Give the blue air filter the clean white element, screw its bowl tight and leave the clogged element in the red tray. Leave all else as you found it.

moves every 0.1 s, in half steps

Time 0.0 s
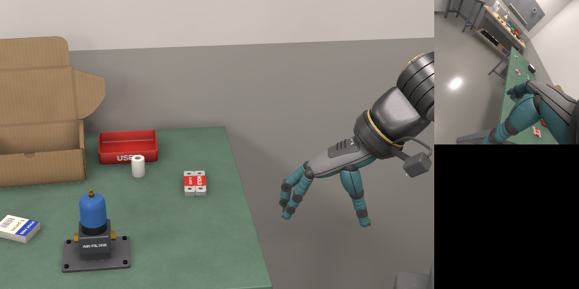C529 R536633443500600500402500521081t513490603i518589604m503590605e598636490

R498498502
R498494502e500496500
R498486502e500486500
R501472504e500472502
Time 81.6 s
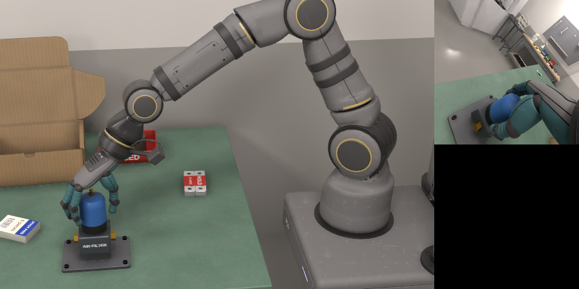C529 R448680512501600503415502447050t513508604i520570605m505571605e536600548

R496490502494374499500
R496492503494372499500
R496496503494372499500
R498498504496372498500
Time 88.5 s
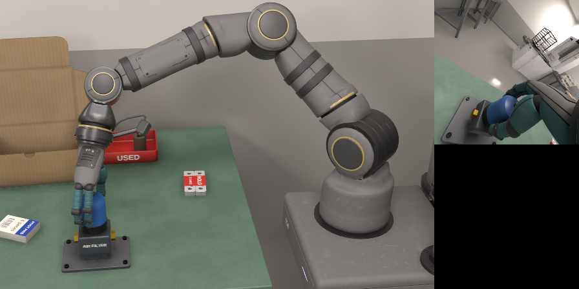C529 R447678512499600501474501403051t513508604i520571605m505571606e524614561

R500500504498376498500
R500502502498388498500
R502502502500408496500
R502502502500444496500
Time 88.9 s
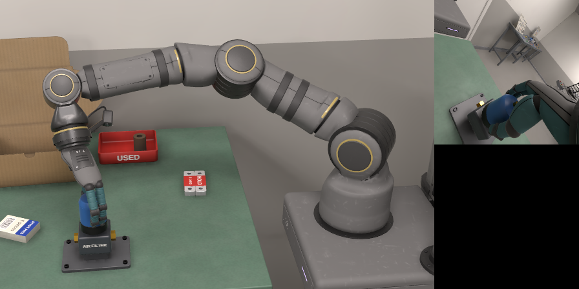C529 R447678512499600500545500411051t513508604i520571605m505571606e510629554

R502500502500474496500
hold
hold
R502500502500500500500
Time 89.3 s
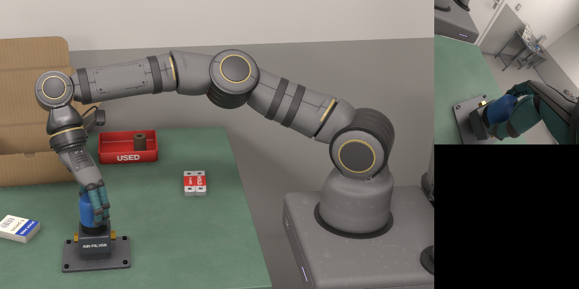C529 R447679512500600500551500414051t513508604i520571605m505571606e507633550

hold
hold
hold
Rt500503500i500497500m500496500
R498498500t500505500i500495500m500495500
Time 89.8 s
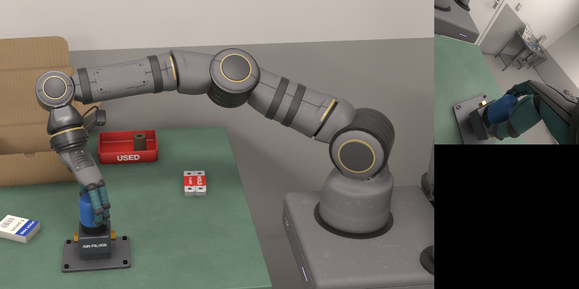C529 R447679512500600500551500414049t513508604i520570606m505570606e508632551

Rt500505500m500495500
Rt500505500i500495500m500494500
R500500500500502500500t499500500i500495500m500494500
Rt500506500i500497500m500497499
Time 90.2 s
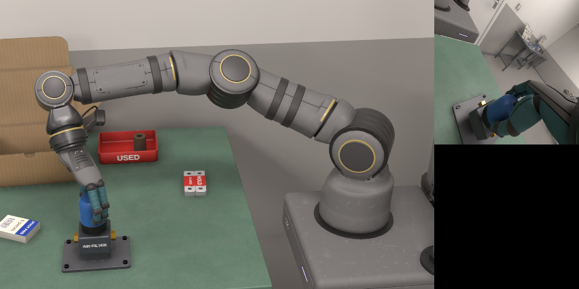C529 R447678512500600500551500414041t513511605i520565606m505565606e507632550

Rt501522496i499491498m500491497
R500500502500506500500t503535489i498484496m499484494
R500500502500524500500t504538486i498481495m499482493
R500500500500548500500t505539485i498479495m499480493
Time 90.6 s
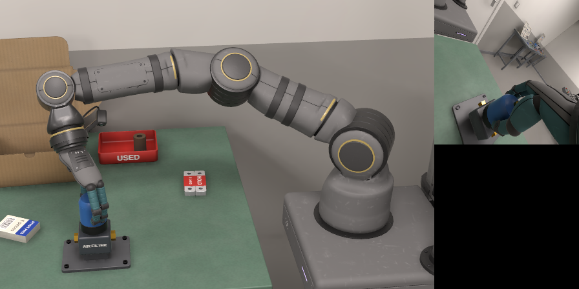C529 R447679512500600500547500412037t512514604i520565605m505564605e508631552

R500498500500578500500
R500498500500602500500
R500498500500618500500e587408545
R502500500500624500500
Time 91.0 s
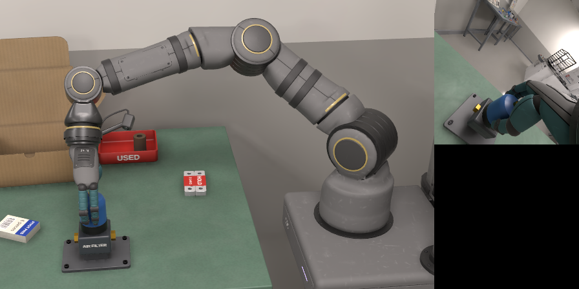C529 R447679512500600501495501400037t513514605i520564605m505563605e519619561

R502500500498626500500
R502500500500626502500
R500502500500626500500
R500504500502624500500
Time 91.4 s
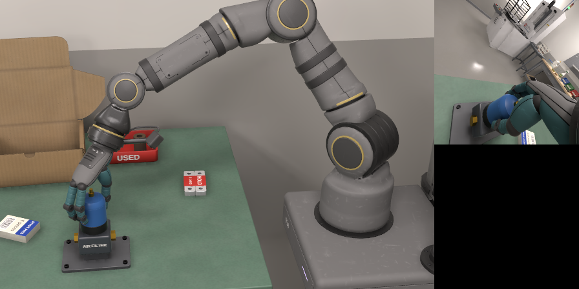C529 R447679512501600500435501424037t512514605i520564605m504564605e533603554

R500502500500618500500
R500500500500608502500
R500500498500604502500
R500500498502604502500
